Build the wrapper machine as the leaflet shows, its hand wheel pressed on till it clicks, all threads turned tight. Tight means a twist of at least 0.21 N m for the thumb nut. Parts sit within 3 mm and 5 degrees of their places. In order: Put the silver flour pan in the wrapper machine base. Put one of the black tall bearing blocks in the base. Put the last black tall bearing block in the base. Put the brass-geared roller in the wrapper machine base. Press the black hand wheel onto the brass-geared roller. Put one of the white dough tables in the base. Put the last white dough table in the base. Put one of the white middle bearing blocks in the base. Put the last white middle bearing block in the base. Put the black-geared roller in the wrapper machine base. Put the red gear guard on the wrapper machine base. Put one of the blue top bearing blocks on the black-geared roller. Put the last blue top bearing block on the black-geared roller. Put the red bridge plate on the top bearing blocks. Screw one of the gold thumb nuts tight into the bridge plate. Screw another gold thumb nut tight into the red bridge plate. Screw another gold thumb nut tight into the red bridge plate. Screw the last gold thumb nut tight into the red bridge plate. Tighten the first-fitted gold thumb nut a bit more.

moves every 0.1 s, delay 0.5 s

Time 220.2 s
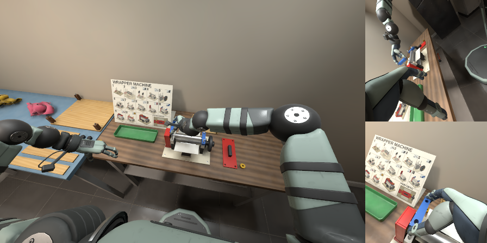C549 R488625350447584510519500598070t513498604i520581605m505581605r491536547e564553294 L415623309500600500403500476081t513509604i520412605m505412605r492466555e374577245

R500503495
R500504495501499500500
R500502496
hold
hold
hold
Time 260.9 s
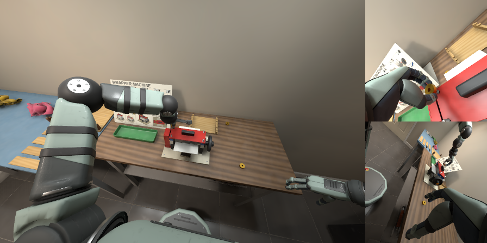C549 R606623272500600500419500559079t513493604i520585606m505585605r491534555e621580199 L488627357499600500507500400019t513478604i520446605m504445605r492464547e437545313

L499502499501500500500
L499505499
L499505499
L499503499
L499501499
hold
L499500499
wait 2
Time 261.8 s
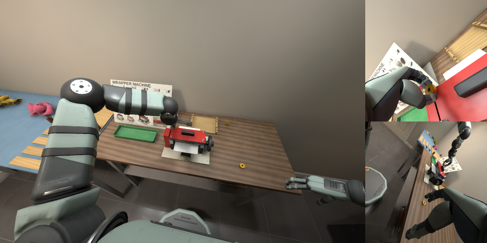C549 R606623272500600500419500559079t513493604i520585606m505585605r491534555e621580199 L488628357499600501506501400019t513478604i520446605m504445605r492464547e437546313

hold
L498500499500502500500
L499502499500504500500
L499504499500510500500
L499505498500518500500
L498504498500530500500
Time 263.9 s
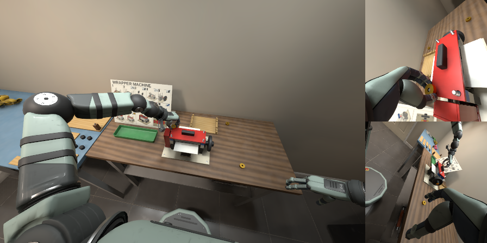C549 R606623272500600500419500559079t513493604i520585606m505585605r491534555e621580199 L489631357500600502417501444019t513478604i520446605m504445605r492464547e415553308

L523499496t502497499i500498499m500497500
L514498485t501502500i500495500m500495500r500501503
L502497480t500506500i500491501m500492500r500501504
L491499483t500509501i500489501m501490500r500501504
L484500490t500508500i500491500m501491500r500501505
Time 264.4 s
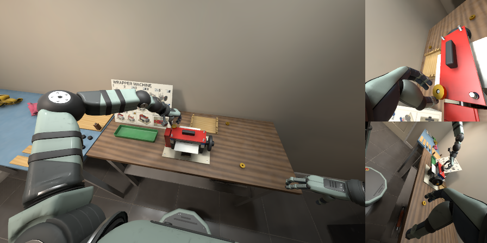C549 R607623272500600500419500559079t513493604i520585606m505585605r491534555e622580200 L492631365500600500416500445024t511483605i520446605m504446605r492464547e422553312

L481502498499500500500t499511501i500494500
L481502506t496512500r500501503
L485501513t494511500e497507501
L492501518t491507500r500500501
L503501517t492501500
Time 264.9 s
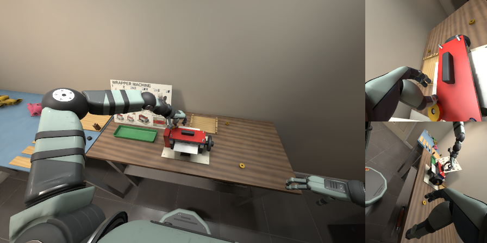C549 R606623272500600500419500559079t513493604i520585606m505585605r491534555e620580199 L497630359500600500416500445030t513481604i520439605m505439605r492465550e422552311

L512500512t498497500
L516499502t502495500
L516498493t503495500
L511499484t505495500
L504499479t509496501
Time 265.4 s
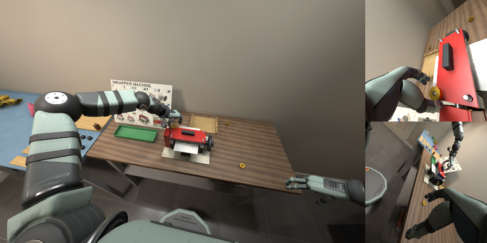C549 R606623272500600500419500559079t513493604i520585606m505585605r491534555e621580200 L491631362500600499417500445051t513495604i520431605m505431605r492466555e419554311

L493500479t511502501
L484502484t510507501
L479502494t506511501
L479502504t501511501
L486501513t497510501
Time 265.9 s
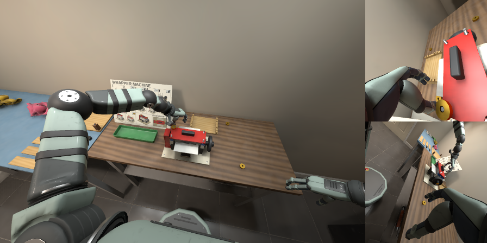C549 R606623271500600500419500559079t513493604i520585606m505585605r491534555e621580198 L498631363500600500416500445043t505487603i520431605m505431605r492466555e424553312

L495501517t495505500
L505500515t495501500
L511499511t495497500
L516499502t497495500
L518499494t499492500
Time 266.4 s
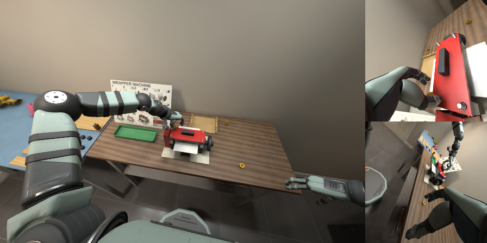C549 R606623272500600500419500559079t513493604i520585606m505585605r491534555e621580200 L492631359500600499416500445045t520490605i520431605m505431605r492466555e418553311

L516499484t503491500
L510499476t508491501e497500499
L497499473t514496501
L482500476t513503501
L471501489t508506501
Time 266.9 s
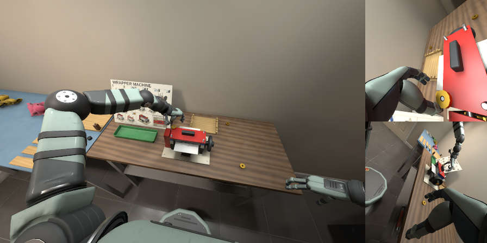C549 R606623272500600500419500559079t513493604i520585606m505585605r491534555e621580199 L494631365500600499416499445054t509498604i520431605m505431605r492466555e424554312

L469500502t501505500
L480501505t497503500
L494500503t496502500
hold
hold
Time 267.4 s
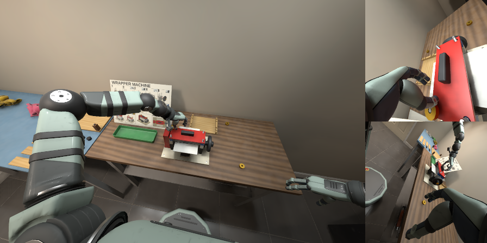C549 R606623271499600500419500559079t513493604i520585606m505585605r491534555e620580199 L495631356499600500416499446041t514485604i520431605m505431605r492466555e419553310

hold
hold
L504500503
L509500508
L507500512
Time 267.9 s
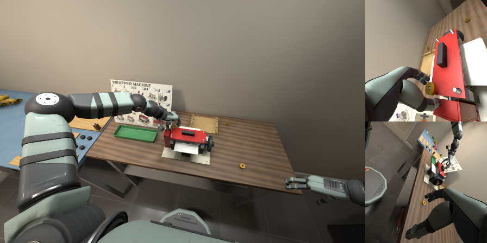C549 R606623272500600500419500559079t513493604i520585606m505585605r491534555e621580199 L488631357500600499416499445046t513490604i520431605m505431605r492466555e415553308

L502499514
L505499514
L511499512t498495500
L516499505t499493500
L518499495t501492500
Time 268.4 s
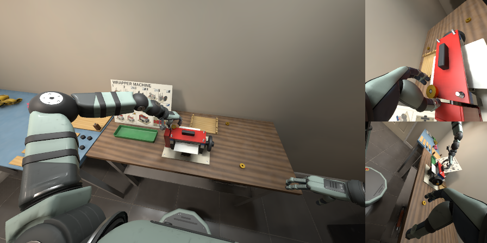C549 R606623272500600500419500559079t513493604i520585606m505585605r491534555e621580199 L490631359500600499416500445046t513490604i520431605m505431605r492466555e418553310

L513499485t504492500
L505499478t507494500e494501498
L493500479t509500501
L484501485t508505501
L480502495t504509501
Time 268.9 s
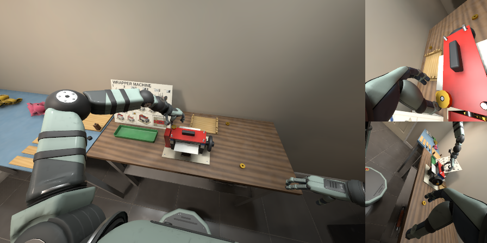C549 R606623272500600500419500559079t513493604i520585606m505585605r491534555e622580199 L495631365500600499416499445050t509494604i520431605m505431605r492466555e424554312

L480502504t500511501
L485502512t496511501
L493501517t493508501
L503500517t492503500
L511500513t491498500
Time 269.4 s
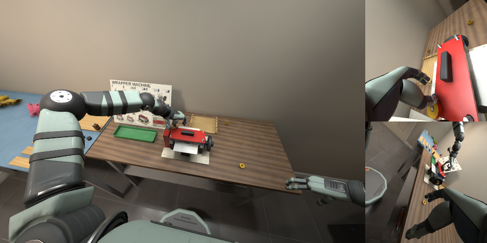C549 R606623271500600500419500559079t513493604i520585606m505585605r491534555e620580199 L496631358500600500416500446036t514480604i520431605m505431605r492466555e420553311

L516499504t493493500
L518499495t497490500
L513498486t501489500
L505498478t507490501
L495499474t512495501
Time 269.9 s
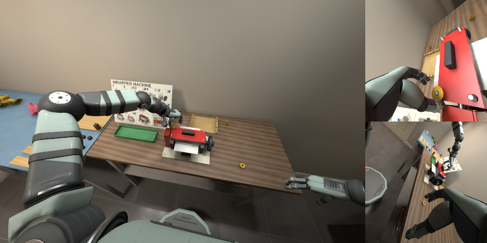C549 R606623272500600500419500559079t513493604i520585606m505585605r491534555e622580200 L492631364500600499416499445054t517498605i520431605m505431605r492466555e421554311

L486500474t515502502
L476501483t515510503e479504492
L470502493t515520504
L474503497t513529504
Lt507533504
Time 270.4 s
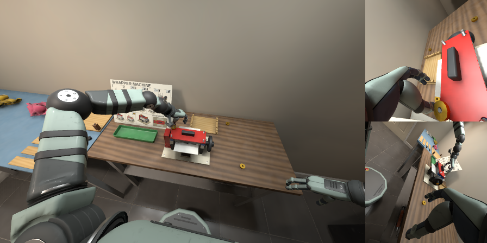C549 R606623271500600499419500559079t513493604i520585606m505585605r491534555e621580198 L497631362500600500416500445044t500488603i520431605m505431605r492466555e424553311

L493508499t503531501
Lt496511500
Lt492495500
Lt493490501
Lt495492500
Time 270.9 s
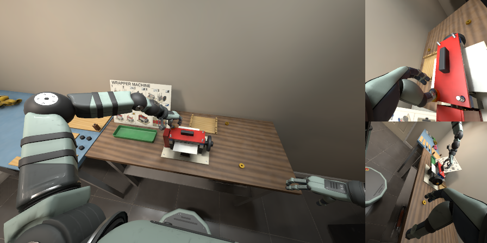C549 R606623272500600500419500559079t513493604i520585606m505585605r491534555e620580199 L489629358501600501416501446030t518474602i520431605m505431605r492466555e414553309

Lt498496500
hold
L499500500500499500500i500501500m500501500
L499500500500493500500t500497500i500502500
L499500500500486500500t500491499i500505499m500504499r500500499
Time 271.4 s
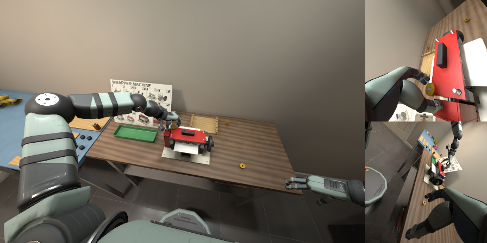C549 R606623271500600500419500559079t513493604i520585606m505585605r491534555e621580199 L488631357500600499416499445050t515494604i520431605m505431605r492466555e414553308

L499500499500472500500t500499500i501500500m500501500r500500501
L499500499500458500500i500499500
L499500500500451500500r500500501
L500499501500450500500t500502500m500499500e545492514
L500499500500452501500
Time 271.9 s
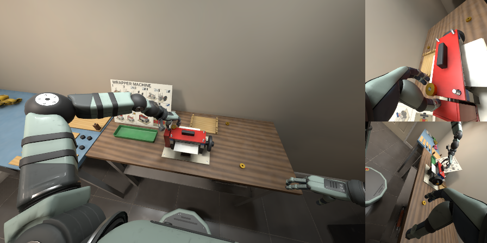C549 R606623272500600500419500559079t513493604i520585606m505585605r491534555e621580199 L488631357500600499419499442045t513490604i520432605m505432605r492466555e415553308

L499499499500457501500
L498499499500470500500e541494504
L498500499500485500500
L497500499500495500500
hold
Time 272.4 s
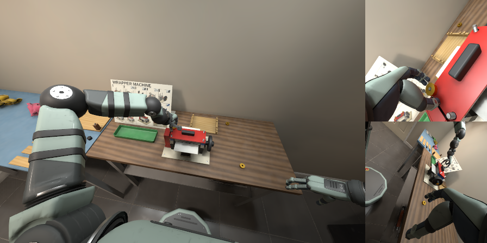C549 R606623272500600500419500559079t513493604i520585606m505585605r491534555e621580199 L488632358501600499478499402043t513488604i520433605m505433605r492466556e427549312

hold
hold
hold
hold
L500499498t500498500i500501500m500501500
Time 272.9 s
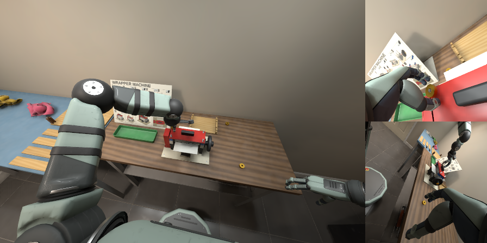C549 R606623272500600500419500559079t513493604i520585606m505585605r491534555e620580199 L487632358500600499523499403043t513489604i520433605m505432605r492466556e442547314

Lt500495500i500505500m500505500
Lt500495500
L499500498t500495500i500505500m500505500
Lt500496500i500505500m500505500
Lt500496500i500505500m500504500
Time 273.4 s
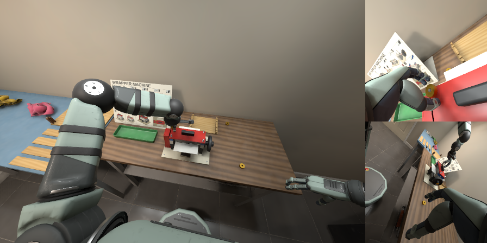C549 R606623272500600500419500559079t513493604i520585606m505585605r491534555e621580199 L488632358501600499523499403043t513489604i520433605m505432605r492466556e443547314

Lt500496500i500505500m500504500
L499499499500501500500t500496500i500505500m500504500
L499499499500509500500t500496500i500505500m500504500
L499499499501518500500t500501500i500505500m500505500
L498499499501523499500t500497499i500501499m500501499
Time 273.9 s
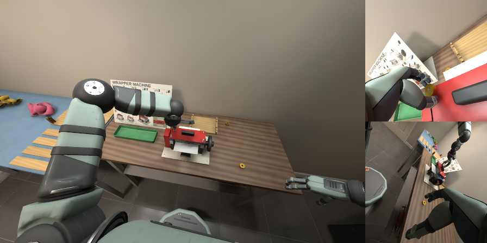C549 R606623272500600500419500559079t513493604i520585606m505585605r491534555e621580199 L488632357501600499523499403031t513483604i520439605m505439605r492466556e443547314

L498500499500523499500t500489497i499504498m500503498r500500498
L499500498500514500500t500482495i499507497m500505497
L500499499500505500500t500487497i499507499m500504499r500500497
Lt499488497i499508498
Lt499486497i499509498m500505499r500500498
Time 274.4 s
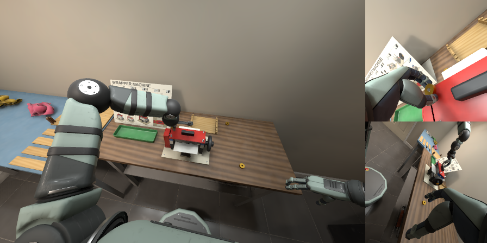C549 R606623272500600500419500559079t513493604i520585606m505585605r491534555e621580199 L488632357500600499510499401023t513480605i520445606m505444605r492466556e439547313

L500499499500502499500t500480493i499511496m500507497r500500498
L499499498500510499500t502470487i498516494m499512494r500500498
L499499497500518500500t502468486i498517494m499513494r500500498
L499499497500523500500t502468485i497519493m500514494r500500498
L499499498500523499500t501469486i497521493r500500498
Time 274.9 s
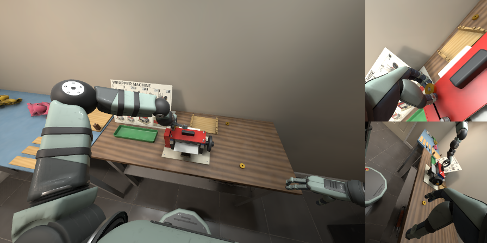C549 R606623272500600500419500559079t513493604i520585606m505585605r491534555e621580199 L488632357500600499489499401020t514478604i520445605m505445604r492466553e432547312

L499498498500514499500t499469486i497521492r500500498
hold
Lt495470486r500499499
L501499497500501500500
Lt494470486
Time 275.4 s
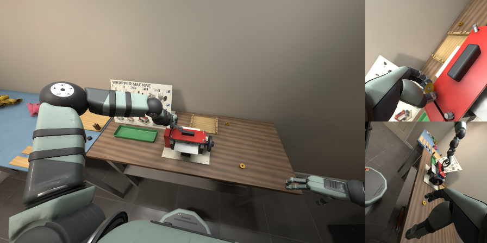C549 R606623272500600500419500559079t513493604i520585606m505585605r491534555e621580199 L488632357500600499467499406018t516476604i520444605m504446604r492466550e425548310

Lt493470486r499499499
L501499497500501500500
L501499497500506500500
L501499497500511500500
L500499497499513500500t493470486r500499500
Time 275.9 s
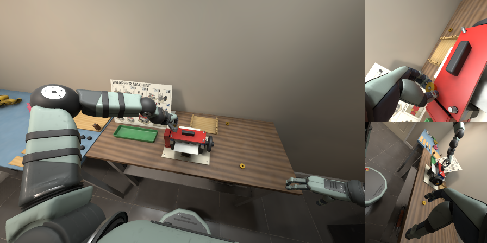C549 R606623271500600500419500559079t513493604i520585606m505585605r491534555e621580199 L488632357500600499456500410017t519475604i520444606m505447604r492465548e421548309

L500499497499513500500
L500499497500509499500t492470486
hold
hold
L501499497499508500500t491470486m500512495
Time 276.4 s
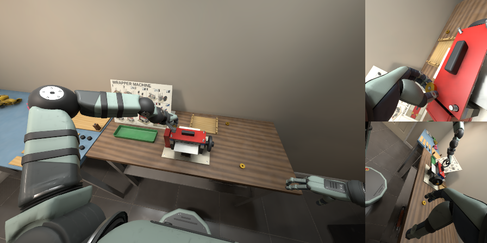C549 R606623271500600500419500559079t513493604i520585606m505585605r491534555e621580199 L488632357500600500449500414017t518476604i520444606m505447604r491464547e420549309

L500499496499515500500
L500499496500518500500
L500499497500518500500
L500499496500512500500t491470486m501513494
hold
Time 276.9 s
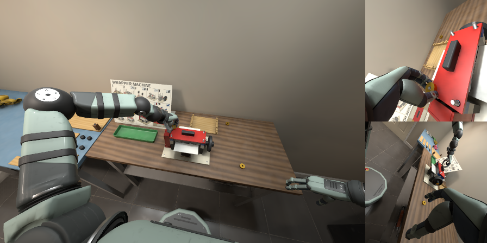C549 R606623271500600500419500559079t513493604i520585606m505585605r491534555e621580199 L488632357501600500439500420017t518476604i520444606m505447604r491463547e418550308

L500499496
hold
L500499496499502500500
L500499496499507500500
L500499496499512500500
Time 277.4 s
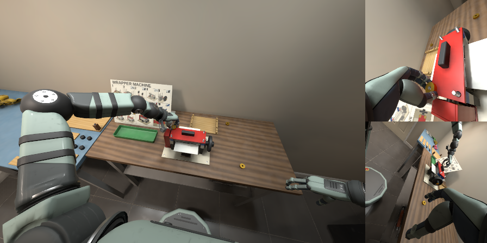C549 R606623271500600500419500559079t513493604i520585606m505585605r491534555e621580198 L488632357501600500422501438017t516475604i520444606m504447605r491463547e416551307

L500499496499514500500t491470485e501505502
L500499496500514500500
hold
hold
Lt502474489i496525490m500513494
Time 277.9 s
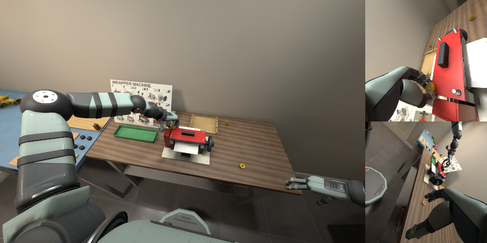C549 R606623271500600500419500559079t513493604i520585606m505585605r491534555e621580198 L488632357501600500418500442018t515476604i521444606m505447605r491463547e415551307

L498499492499502501500t515485495i496520493m499513494
L494499493499501501500t512492498i498517493m498513494
Lt511493497i499517493m497514493
L492501496t509492497i499518493m497517491
Lt507494497i498518493
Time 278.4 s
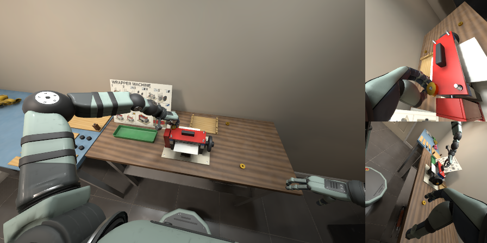C549 R606623271500600499419500559079t513493604i520585606m505585605r491534555e621580197 L488631357501600500411501454000t502454594i520447605m506451603r491463547e415552306

Lt505504503i503511496m503511494r500501502
Lt503524509i504497500m503496499r501502505
Lt501537510i502483500m502484500r500501506
Lt501541509i501481500m501482500r500502506
Lt500544507m501486500r500501504
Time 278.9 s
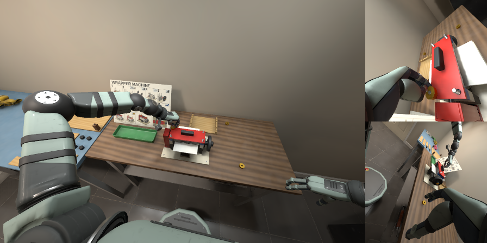C549 R606623271500600500419500559079t513493604i520585606m505585605r491534555e620580199 L489631357501600500410501457000t509449594i515450605m502450605r491463547e414552308

Lt500544504i500495500m501495500
L495509499t500537500i500499500
Lt499504500
Lt500489501
Lt501485501
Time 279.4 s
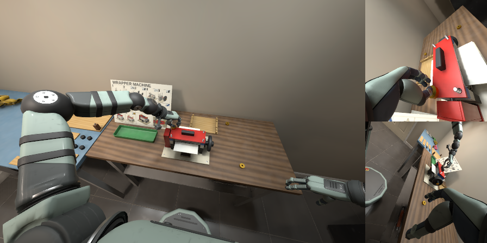C549 R606623272500600500419500559079t513493604i520585606m505585605r491534555e621580199 L489629357502600501410502456012t514462599i519438606m504437605r491465553e415551308

Lt500491500
Lt499496500
hold
hold
L499500500
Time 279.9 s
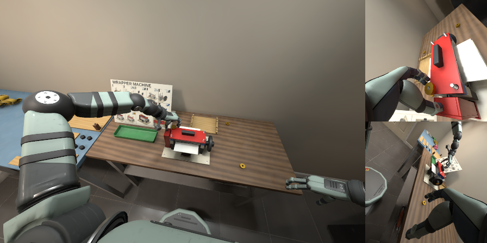C549 R606623272500600500419500559079t513493604i520585606m505585605r491534555e621580199 L488631357500600499410500456053t513498604i520432605m505432605r492466555e415552308

hold
L499500499
hold
L499500499
hold
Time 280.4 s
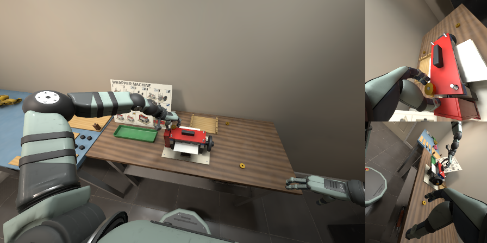C549 R606623272500600500419500559079t513493604i520585606m505585605r491534555e621580199 L488631357500600499410500456045t513489605i520432605m505432605r492466555e415552308

L499498499
L499495499
L499490499
L499487499
L499488499
L499493499
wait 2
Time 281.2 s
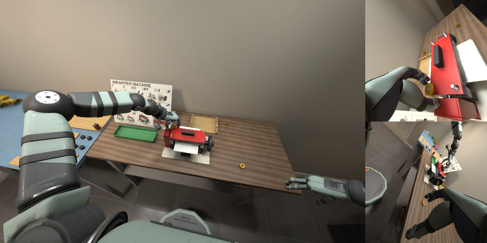C549 R606623272500600500419500559079t513493604i520585606m505585605r491534555e621580199 L488631357500600499410500456044t513489605i520432605m505432605r492466555e416551308

L499498500
L499495499
L499489499
L498483499
L498480499
L499481499
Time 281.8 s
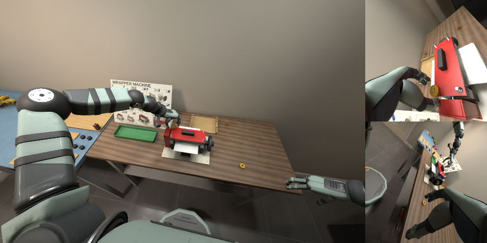C549 R606623272500600500419500559079t513493604i520585606m505585605r491534555e621580199 L488627357500600499410500456044t513489605i520432605m505432605r492466555e415549307

L499487499
L499493499
hold
L499498499
hold
